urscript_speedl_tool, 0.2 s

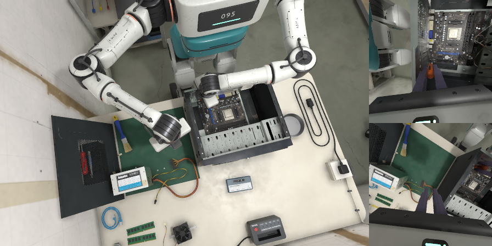R -51 819 115, 0 100 0, 83 0 56, 16. L 74 952 338, -4 99 15, 43 16 -89, 20. Base. Camera 1802, -1 97 22, 100 1 0

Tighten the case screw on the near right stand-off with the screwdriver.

speedl(in_tool([0.000, 0.000, 0.000, 0.00, 0.00, 0.00]), a=5) # right
rq_move(224) # right
speedl(in_tool([0.002, -0.001, -0.005, 0.01, 0.00, -0.21]), a=5) # left
rq_move(255) # left
set_base([0.000, 0.000, 0.00])
